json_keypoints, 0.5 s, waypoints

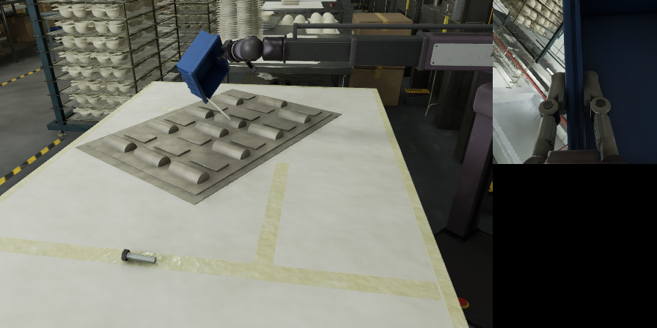R 645 -759 1057, -3 -97 -25, 75 15 -65, 12. Camera 1385 450 1364, -50 -73 -47, -82 58 -2
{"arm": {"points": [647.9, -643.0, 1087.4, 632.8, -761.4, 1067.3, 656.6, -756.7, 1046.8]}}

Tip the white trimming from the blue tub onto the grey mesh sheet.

{"arm": {"points": [615.0, -610.3, 1102.3, 603.0, -730.1, 1101.7, 621.2, -730.2, 1093.4]}}
